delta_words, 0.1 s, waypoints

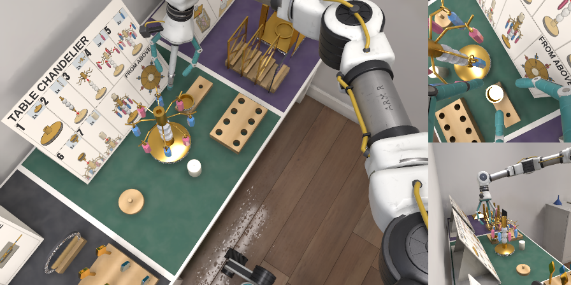R -117 920 518, -18 95 -24, 6 25 97, 62, tips 0 -38 200, 32 19 200, -33 19 200. Base. Camera 1078, -1 94 34, 100 1 0

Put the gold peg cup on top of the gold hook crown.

R right 28 down 49 near 8 tipnear 7 cw 29 tipright 4t500500500i500500500m499500500 B500500500
